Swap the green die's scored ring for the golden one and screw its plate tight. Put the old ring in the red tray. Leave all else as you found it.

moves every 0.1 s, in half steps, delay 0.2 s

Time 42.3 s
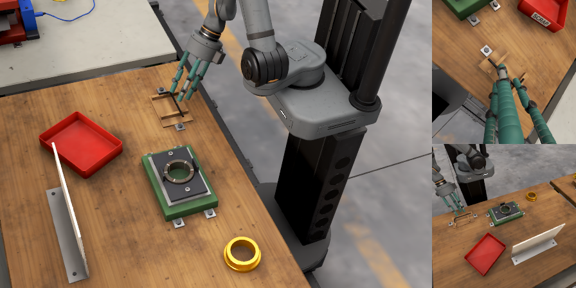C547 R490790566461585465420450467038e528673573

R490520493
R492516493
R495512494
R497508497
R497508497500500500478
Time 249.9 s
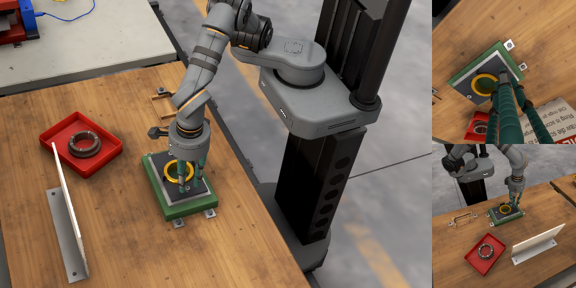C547 R500780471500600500549500413032e520679518

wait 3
R500506500500500500488
R502516499
R502522499
R501524502
R501520502
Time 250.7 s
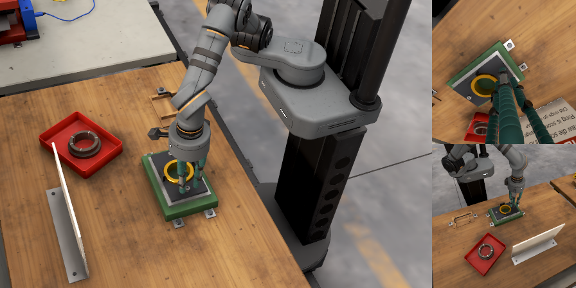C547 R500782471500600500549500413028e520679518

R500512500
hold
R500502500
R500500500499500498487
hold
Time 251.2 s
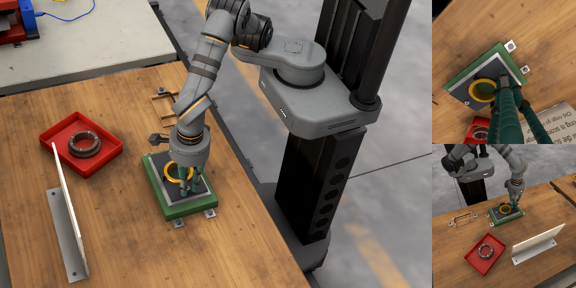C547 R500786471500600500549500413020e519681517

R500500500500500500500
hold
hold
hold
R501500502500508500500
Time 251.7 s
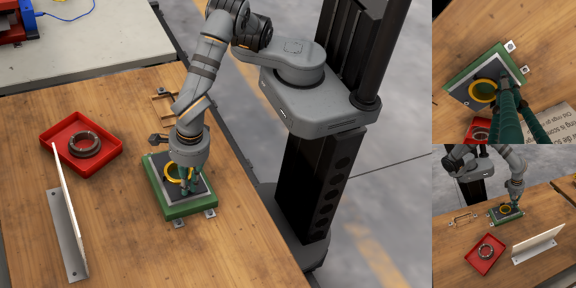C547 R500786470500600500549500413012e519681517

R501500502500546500500
R501500502500586500500
R500500500500606500500
R500500500500610500500e501508506
R500500500500612500500
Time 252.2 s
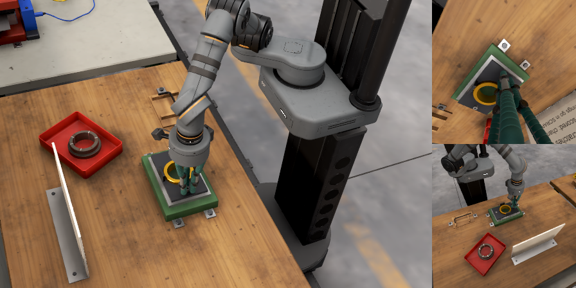C547 R500786470500600500509500400012e519681517

R501500502500612500500
R500500500500610500500
R500500500500610500500
R500500500500610500500
R500500500500610500500
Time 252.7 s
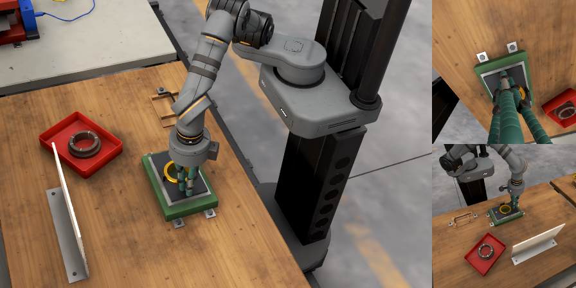C547 R500786470500600500426500433012e519682518

R498500501500610500500e501510506
R499500503500612500500
R499500503500612500500
R499500503500610500500
R499500503500610500500
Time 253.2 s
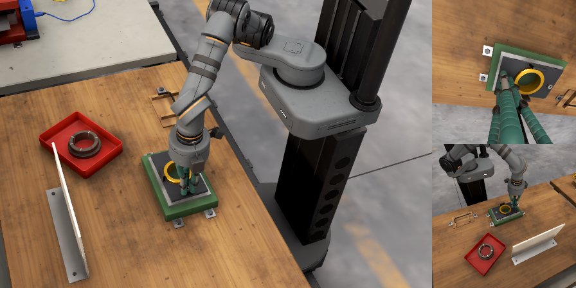C547 R500786470500600500404500528012e519684519

R499500503501612502500
R499500503501610502500
R499500503500610500500
R499500503500610500500
R499500503500612500500
